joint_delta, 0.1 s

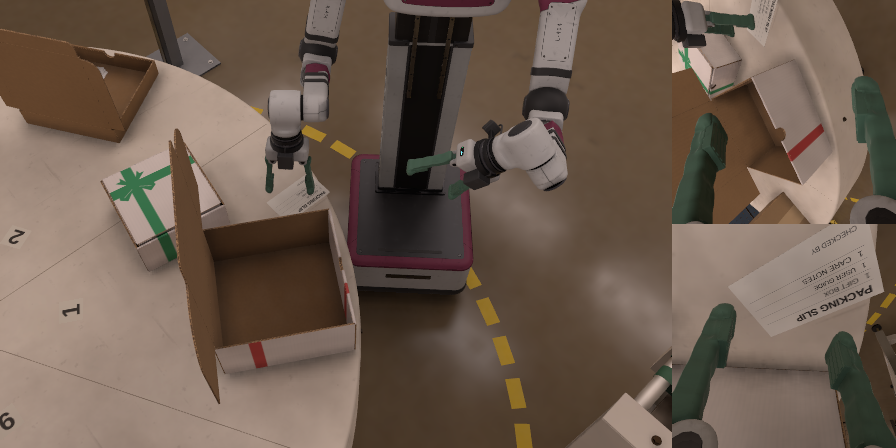R joints -6 10 120 10 -101 4, 338 -311 64, 21 0 -98, 0 100 0, 74. L joints 39 2 81 -128 110 -150, 436 -18 244, -15 -66 -74, -2 75 -67, 100. Torso joints 797. Camera 1183 -148 1272, -53 -4 -85, -6 100 -1

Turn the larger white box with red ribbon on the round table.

R502488436486542484466
